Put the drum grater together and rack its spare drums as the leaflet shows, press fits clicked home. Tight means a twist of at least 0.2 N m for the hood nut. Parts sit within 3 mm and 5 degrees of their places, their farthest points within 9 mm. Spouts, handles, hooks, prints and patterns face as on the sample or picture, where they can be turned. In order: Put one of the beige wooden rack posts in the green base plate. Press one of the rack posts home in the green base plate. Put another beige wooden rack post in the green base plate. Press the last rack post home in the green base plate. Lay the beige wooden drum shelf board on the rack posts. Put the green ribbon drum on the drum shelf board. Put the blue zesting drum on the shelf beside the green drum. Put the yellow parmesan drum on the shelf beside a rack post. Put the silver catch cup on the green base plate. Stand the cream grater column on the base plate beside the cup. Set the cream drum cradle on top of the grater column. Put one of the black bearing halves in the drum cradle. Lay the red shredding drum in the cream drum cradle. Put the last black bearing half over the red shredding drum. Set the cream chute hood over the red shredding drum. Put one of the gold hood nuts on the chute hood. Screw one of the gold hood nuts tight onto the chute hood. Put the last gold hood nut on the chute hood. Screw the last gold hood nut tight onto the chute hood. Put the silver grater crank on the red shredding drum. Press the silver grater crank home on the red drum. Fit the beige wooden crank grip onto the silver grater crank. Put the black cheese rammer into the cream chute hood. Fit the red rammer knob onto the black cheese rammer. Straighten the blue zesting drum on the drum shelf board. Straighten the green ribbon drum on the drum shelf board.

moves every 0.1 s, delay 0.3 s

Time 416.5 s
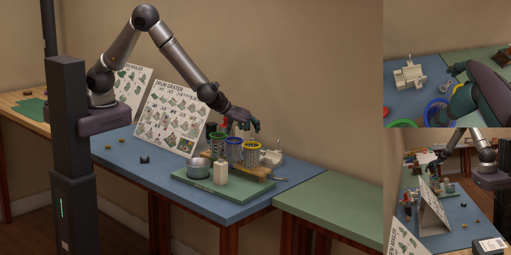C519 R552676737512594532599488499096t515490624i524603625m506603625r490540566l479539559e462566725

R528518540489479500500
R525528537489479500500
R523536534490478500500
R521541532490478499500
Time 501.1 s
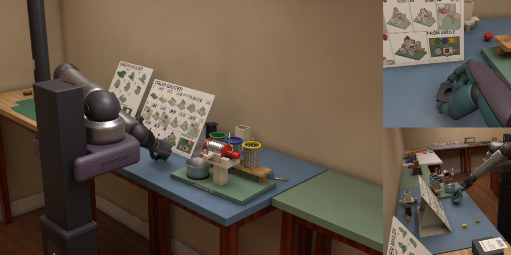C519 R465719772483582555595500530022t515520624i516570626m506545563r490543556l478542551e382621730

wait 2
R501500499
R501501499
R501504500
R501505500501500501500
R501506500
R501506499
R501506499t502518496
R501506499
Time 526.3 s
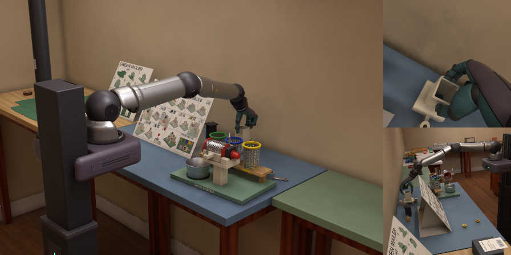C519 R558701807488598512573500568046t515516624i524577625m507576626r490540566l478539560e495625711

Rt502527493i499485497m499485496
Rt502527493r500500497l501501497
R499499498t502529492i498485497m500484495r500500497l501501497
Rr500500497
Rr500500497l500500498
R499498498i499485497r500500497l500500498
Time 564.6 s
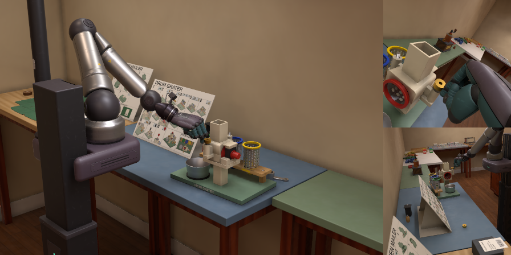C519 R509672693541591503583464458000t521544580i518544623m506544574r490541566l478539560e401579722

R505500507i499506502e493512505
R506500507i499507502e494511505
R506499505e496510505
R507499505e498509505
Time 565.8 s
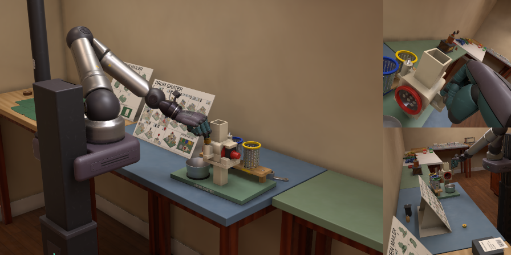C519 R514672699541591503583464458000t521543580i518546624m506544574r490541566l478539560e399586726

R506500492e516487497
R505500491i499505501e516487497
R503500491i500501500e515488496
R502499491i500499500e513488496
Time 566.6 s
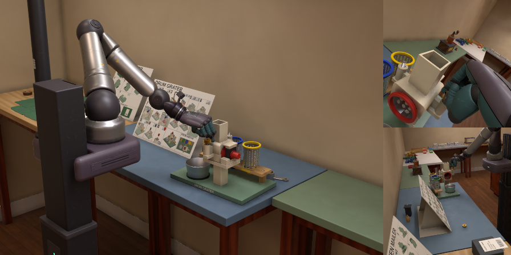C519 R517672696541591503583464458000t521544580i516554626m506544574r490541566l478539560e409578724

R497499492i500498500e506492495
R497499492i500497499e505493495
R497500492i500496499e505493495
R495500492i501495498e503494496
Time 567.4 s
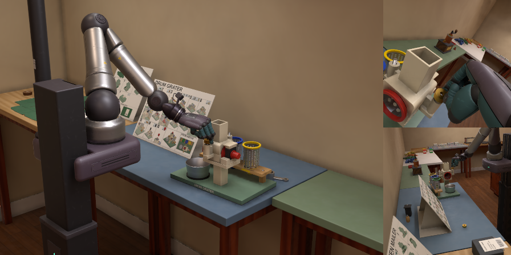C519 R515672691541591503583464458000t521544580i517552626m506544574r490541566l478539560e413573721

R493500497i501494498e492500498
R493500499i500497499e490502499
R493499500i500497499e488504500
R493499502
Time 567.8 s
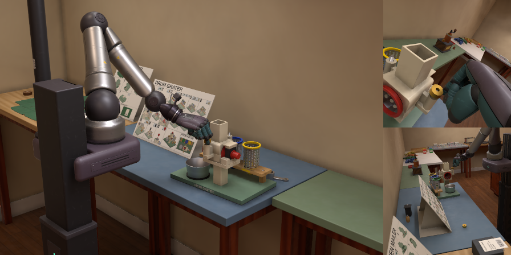C519 R513672690541591503583464458000t521544580i517547624m506544574r490541566l478539560e412572720

R494499504
R495500504
R496500504i499500500
R498500505i500501500
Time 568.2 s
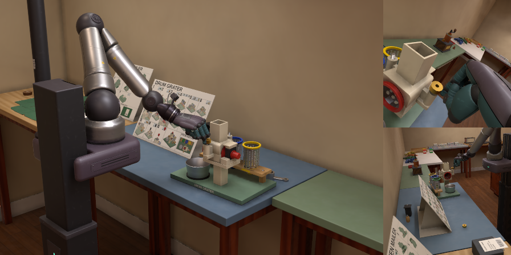C519 R511672691541591503583464458000t521544580i518545623m506544574r490541566l478539560e408574721

R499500506
R500499507
R501499508i499504502
R503499508i499505502
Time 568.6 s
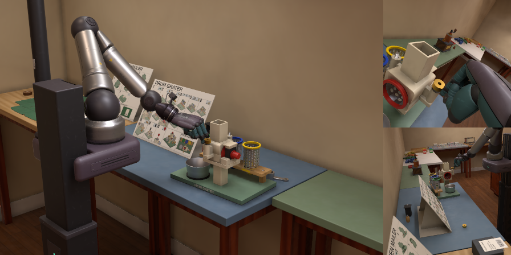C519 R510672693541591503583464458000t521543580i518544623m506544574r490541566l478539560e403577722

R504500508
R505500507i499505502
R505500506i499506502
R505500506i499507502
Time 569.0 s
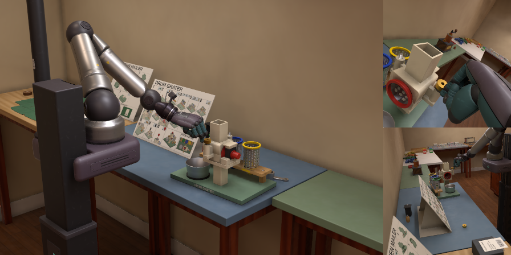C519 R509672695541591503583464458000t521544580i518544623m506544574r490541566l478539560e399581723

R506500505i499507502
R507499504i499506502
R507499503
R508499502
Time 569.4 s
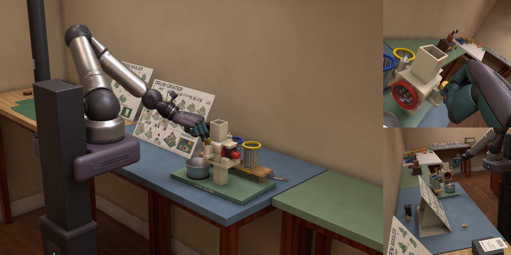C519 R511672698541591503584464459000t521543580i518545623m506544574r490541566l478539560e397585725

R509500500i498509503
R509500499i498509503
R509500497i498510503
R508500495
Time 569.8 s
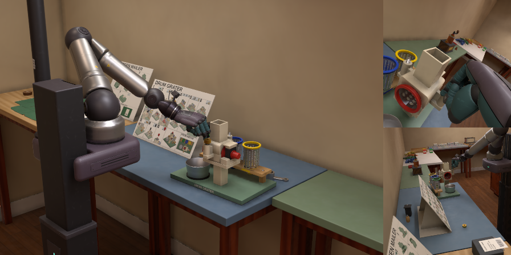C519 R513672699541591503583464459000t521544580i518545624m506544574r490541566l478539560e398586726

R507499493
R506499492
R506499491
R504500491i499503501
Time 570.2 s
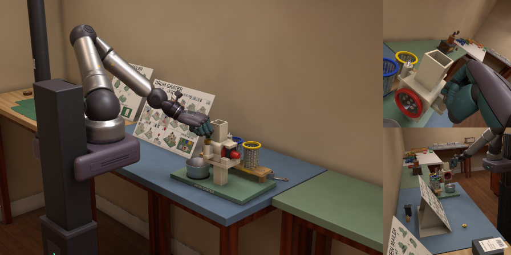C519 R515672699541591503584464459000t521544580i517551626m506544574r490541566l478539560e403583726

R502500490i500499500
R501500491i501495499
R500500491i500497499
R499500491i501496499
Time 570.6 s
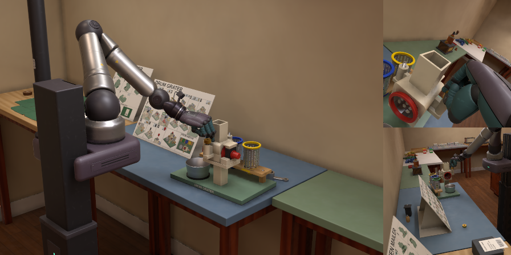C519 R517672697541591503583464458000t521544580i516555626m506544574r490541566l478539560e408579725

R497500491i501495498
R496500490i501495498
R496499491
R496499491
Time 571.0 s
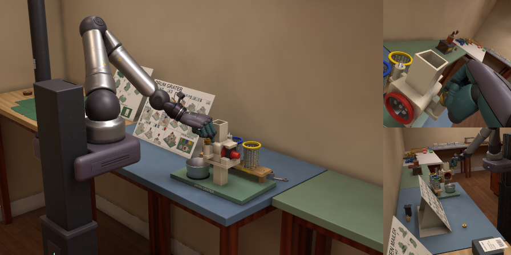C519 R517672695541591503583464458000t521544580i517552626m506544574r490541566l478539560e412576723

R495500491i501494498
R494500492i501493498
R493500493
R493500494i501493498
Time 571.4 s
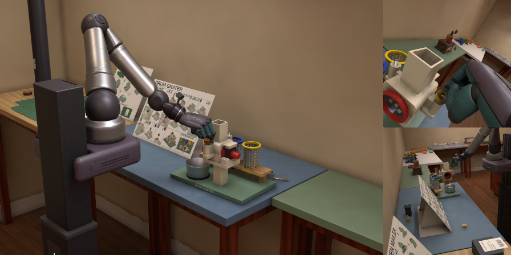C519 R516672692541591503583464458000t521544580i517552625m506544574r490541566l478539560e413573721

R493500496
R492500497i501492497
R492500498i501492497
R492500499
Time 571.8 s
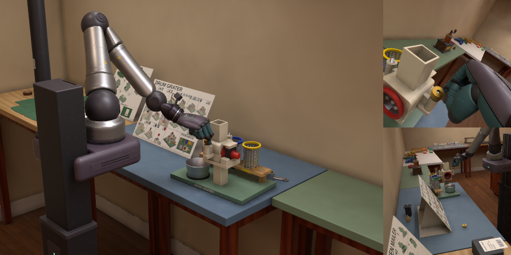C519 R514672690541591503583464458000t521544580i517549625m506544574r490541566l478539560e413572720

hold
Ri500497499
Ri500501500
Ri499503501
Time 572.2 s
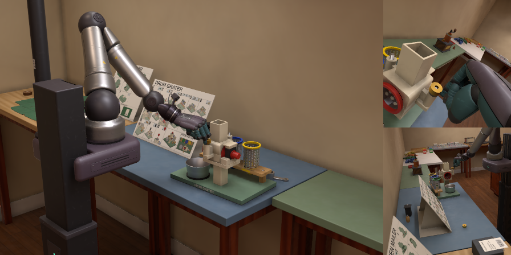C519 R512672690541591503583464458000t521544580i518542623m506544574r490541566l478539560e410572720

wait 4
R500500499
hold
hold
R499500499i500502501
R498500500
R496500502i499503501
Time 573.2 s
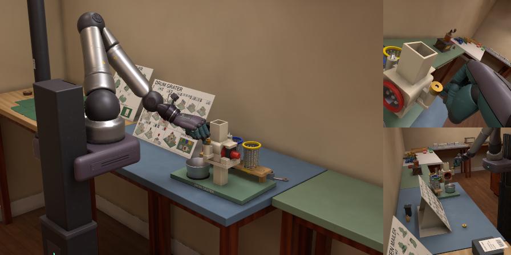C519 R511672690541591503583464458000t521543581i518544623m506544574r490541566l478539560e410572720

R495500503i499504501
R495499504i499504501
R497499505
R498499505i499505501
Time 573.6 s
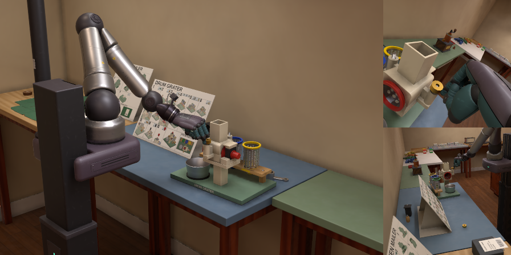C519 R510673691541591503583464458000t521544580i517547624m506544574r490541566l478539560e407574720

R499500507500499501500
R501500507
R503500508i499506502
R504500508i499506502
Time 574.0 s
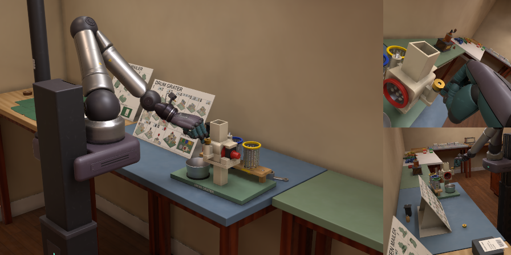C519 R509672693541591502583464458000t521544580i517547624m506544574r490541566l478539560e403577721

R505500509i499506502
R506500508i499507502
R506500507i499508502
R506500505
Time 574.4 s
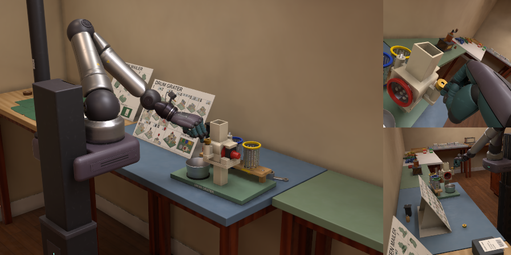C519 R509672695540592503584464459000t521544580i518545624m506544574r490541566l478539560e400580722

R506500504
R507500503i498508502
R508500502
R509499501
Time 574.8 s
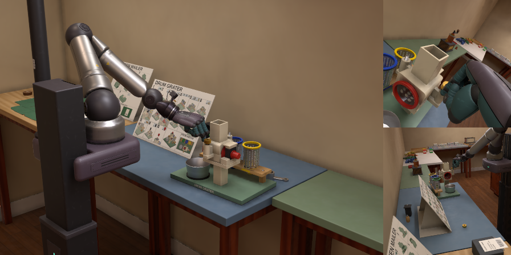C519 R511673698540592503584464459000t521544580i518546624m506544574r490541566l478539560e398583724

R509499500i498509503
R509499498
R508500496i498510503
R507500494i499507502
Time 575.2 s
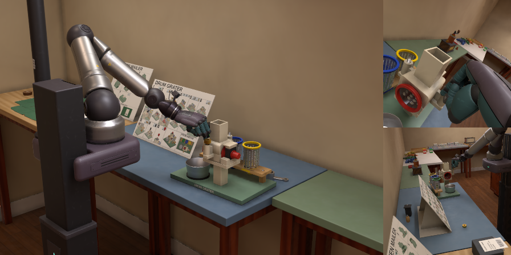C519 R513672699540592503584465459000t521544580i517546624m506544574r490541566l478539560e400584725

R506500492
R506500491i499506501e516488497
R505500491i499505501e516488496
R504500491i499503501e514489496
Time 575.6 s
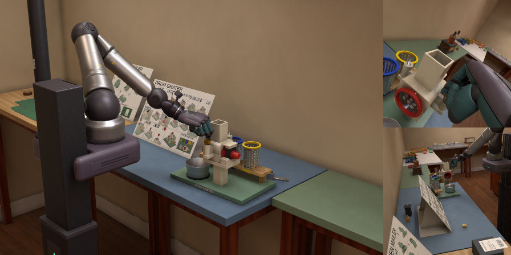C519 R515672699540592503584464459000t521544580i517552626m506544574r490541566l478539560e404581725

R502500490i499502500e513488495
R500499489i500501500e513488494
R499499490i500501500e511489494
R498499491i500499500e509490495
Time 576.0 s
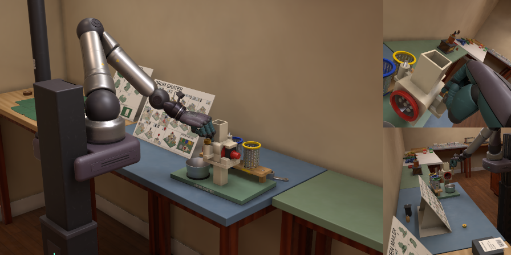C519 R517673697540592503584464459000t521544580i516555626m506544574r490541566l478539560e409577724

R498500492i500498499e507492495
R497500492i500496499e506493495
R497500491e506493495
R496499491i501495499e504493495
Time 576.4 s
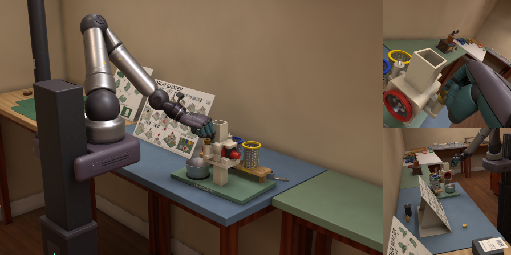C519 R516672694540591503584464459000t521544580i516555626m506544574r490541566l478539560e413574722

R495499492i501494499e503494495
R495500493e501495496
R494500494i501494498e499496496
R493500495i501493498e497498497
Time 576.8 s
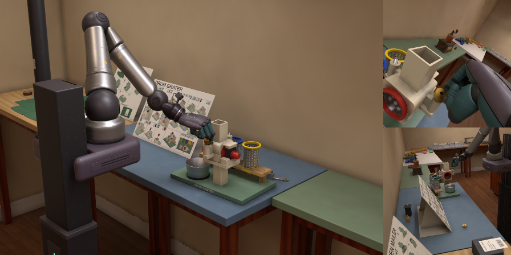C519 R515672692540592503584464459000t521544580i516553626m506544574r490541566l478539560e414571720

R492500497i501493498e493499498
R492500498e491501499
R492499499i501495498e490502499
R493499501e488504500
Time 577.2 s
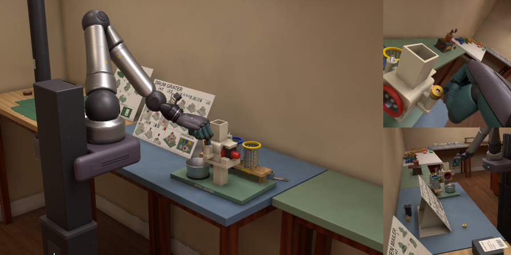C519 R513673690540592503584464459000t521544580i517549625m506544574r490541566l478539560e414570719

R494499503e486506502
R495500503i500499500e485508503
R495500504i499502501e485508503
R496500504i499504501e485509503
